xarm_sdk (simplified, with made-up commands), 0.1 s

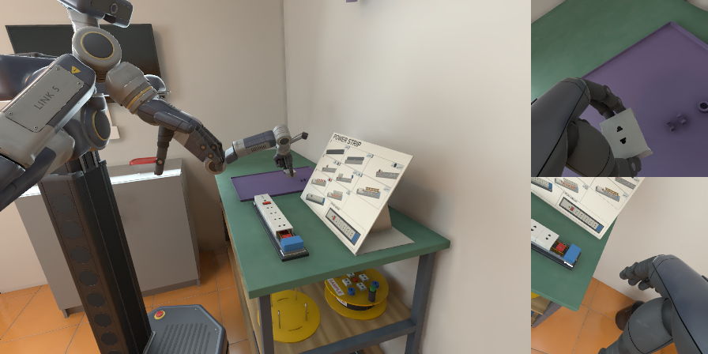R 322 -260 313, 0 0 -100, 98 17 0, 96, tips 15 -12 123, 21 106 124, 4 106 125, -13 107 122, -28 104 102. L 580 421 64, 20 4 -98, 19 -98 0, 50, tips 15 -14 124, 24 -79 125, 6 -79 125, -10 -41 57, -22 -41 51. Base. Camera 484 -765 454, -2 95 -33, 100 0 -6
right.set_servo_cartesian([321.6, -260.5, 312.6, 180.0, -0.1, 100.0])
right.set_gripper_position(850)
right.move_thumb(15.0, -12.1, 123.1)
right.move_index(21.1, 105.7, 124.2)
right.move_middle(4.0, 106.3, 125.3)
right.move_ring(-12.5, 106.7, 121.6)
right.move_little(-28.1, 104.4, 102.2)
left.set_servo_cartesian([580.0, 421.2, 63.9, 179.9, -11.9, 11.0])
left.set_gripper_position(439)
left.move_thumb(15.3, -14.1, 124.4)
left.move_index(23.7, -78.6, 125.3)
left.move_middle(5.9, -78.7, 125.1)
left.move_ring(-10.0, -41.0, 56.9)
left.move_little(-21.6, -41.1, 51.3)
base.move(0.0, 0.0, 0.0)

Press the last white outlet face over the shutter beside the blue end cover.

right.set_servo_cartesian([321.8, -260.5, 312.6, 180.0, -0.1, 99.9])
right.move_thumb(14.9, -12.0, 123.1)
left.set_servo_cartesian([577.6, 393.3, 80.5, 179.9, -11.8, 6.3])
left.set_gripper_position(307)
left.move_thumb(18.6, -55.8, 111.2)
left.move_index(21.7, -55.8, 120.3)
left.move_middle(5.3, -56.9, 118.1)
left.move_ring(-9.9, -42.3, 56.1)
left.move_little(-21.0, -40.6, 51.3)
base.move(0.0, 0.1, 0.0)
